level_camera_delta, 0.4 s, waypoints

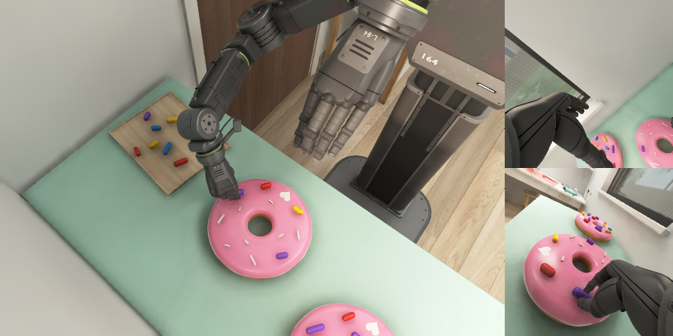R -37 820 395, 18 98 6, 31 0 -95, 1, tips 15 30 104, 14 49 105, 6 37 53, -9 36 47, -18 36 43. L 91 358 273, 0 100 0, 63 0 77, 81, tips 13 10 103, 18 -89 104, 3 -90 105, -11 -90 102, -24 -88 86. Base. Camera 1683, 1 87 49, 100 -1 0

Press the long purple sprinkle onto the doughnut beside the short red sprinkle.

R500506501500500500499t500518493i502482492m500500500r500499500l500500500 L499500500500500500500 B500500500
